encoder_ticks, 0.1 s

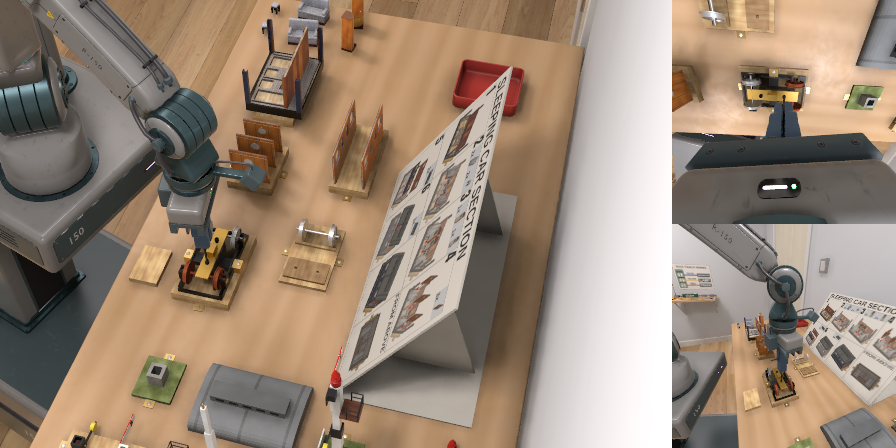R joints 42 10 38 118 -7 54 153, 453 -56 105, 0 0 -100, 45 -89 0, 2. Torso joints 385. Camera 1103 -671 1190, -36 52 -77, 83 55 -1
2528,2164,2475,3391,1963,2662,3783,2,385

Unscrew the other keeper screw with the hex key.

2584,2176,2539,3392,1943,2662,3518,0,385
